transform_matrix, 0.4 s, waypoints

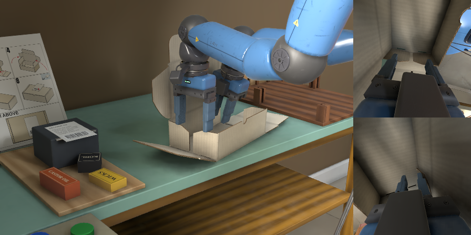R 557 -76 51, 27 1 -96, 96 3 27, 29. L 515 94 83, 0 0 -100, -100 0 0, 76. Base. Camera -181 964 466, 62 -72 -32, -76 -65 0
right matrix: -0.029 0.963 0.268 0.557 1.000 0.028 0.007 -0.076 -0.001 0.268 -0.964 0.051; gripper: 0.029
left matrix: 0.001 -1.000 -0.005 0.515 -1.000 -0.001 0.005 0.094 -0.005 0.005 -1.000 0.083; gripper: 0.076
base: 0.000 0.000 0.000

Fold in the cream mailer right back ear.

right matrix: -0.031 0.969 0.247 0.538 0.999 0.027 0.019 -0.092 0.011 0.248 -0.969 0.065
left matrix: 0.000 -1.000 -0.014 0.513 -1.000 0.000 0.006 0.094 -0.006 0.014 -1.000 0.074
base: 0.001 0.001 0.000
